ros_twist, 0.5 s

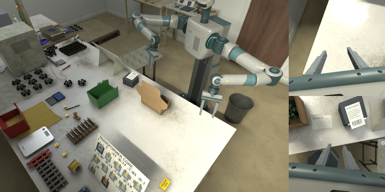R 466 -157 968, 17 -1 -98, -1 -100 0, 40. L 430 571 991, 30 28 -91, 69 -72 0, 75. Base. Camera 1211 1093 2015, -34 -62 -71, -88 48 -1

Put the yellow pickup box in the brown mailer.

right_twist: {linear: {x: 0.001, y: 0.001, z: 0.000}, angular: {x: 0.00, y: 0.00, z: 0.00}}
right_gripper: {position: 0.040}
left_twist: {linear: {x: 0.001, y: 0.001, z: -0.001}, angular: {x: 0.00, y: 0.00, z: 0.00}}
left_gripper: {position: 0.075}
cmd_vel: {linear: {x: -0.069, y: 0.281}, angular: {z: -0.484}}
